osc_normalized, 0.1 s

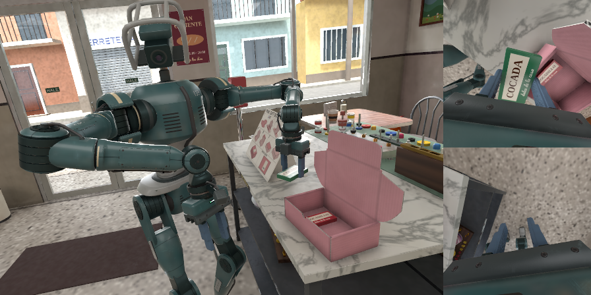R 454 -189 127, 18 2 -98, 3 -100 -2, 41. L 409 221 143, 0 0 -100, 100 -7 0, 57. Base. Camera 881 -513 530, -72 63 -30, 68 72 -11

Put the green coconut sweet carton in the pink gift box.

[0.000, 0.000, 0.000, 0.000, 0.000, 0.000, 0.26, 0.146, -0.073, -0.012, 0.002, 0.002, -0.079, 0.01, 0.000, 0.000, 0.000]
